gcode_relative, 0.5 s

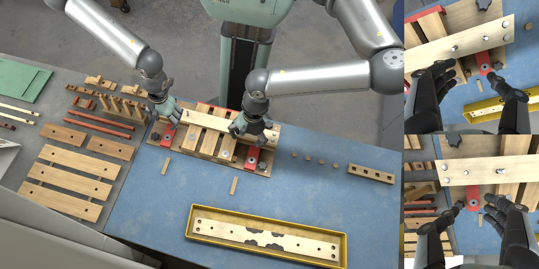R 434 -180 113, -1 0 -100, -2 100 0, 47, tips 0 -33 144, 23 32 147, 0 32 146, -23 32 147. L 425 115 116, 0 0 -100, 36 93 0, 59, tips 0 39 145, 23 -38 147, 0 -38 146, -23 -38 147. Base. Camera 898 126 1064, -42 -15 -90, -29 96 -3

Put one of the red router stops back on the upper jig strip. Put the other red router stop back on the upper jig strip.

T1 G91 G1 X4.4 Y3.4 Z-38.0 A0.0 B0.0 C0.0 S47.3
T2 G91 G1 X13.8 Y31.3 Z-44.8 A0.1 B-0.2 C17.1 S59.9
